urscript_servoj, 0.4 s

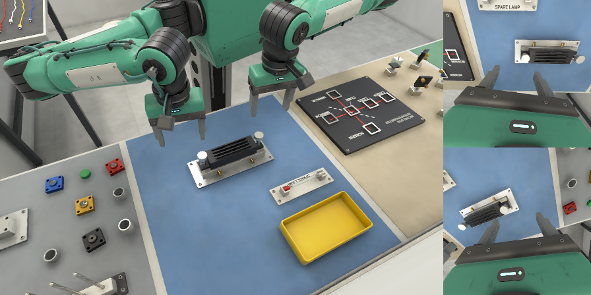R joints 102 78 -80 116 102 -108 62, 454 -426 162, 0 0 -100, -37 -93 0, 83. L joints 108 -9 -89 75 -73 93 -114, 497 -200 166, 0 1 -100, -33 -95 -1, 76. Torso joints 523. Base. Camera 823 -555 606, -52 33 -79, 55 83 -1
servoj([1.7741, 1.3576, -1.4005, 2.0250, 1.7814, -1.8807, 1.0889]) # right
rq_move(64) # right
servoj([1.8852, -0.1599, -1.5510, 1.3154, -1.2674, 1.6271, -1.9888]) # left
rq_move(79) # left
set_torso([0.523])
set_base([0.000, 0.000, 0.0000])

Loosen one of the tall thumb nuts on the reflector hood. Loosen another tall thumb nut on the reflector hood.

servoj([1.7078, 1.2964, -1.4226, 2.0619, 1.7354, -1.7975, 1.1104]) # right
rq_move(157) # right
servoj([1.8465, -0.2136, -1.5833, 1.2721, -1.3001, 1.5876, -1.9674]) # left
rq_move(158) # left
set_base([0.000, 0.000, -0.0004])
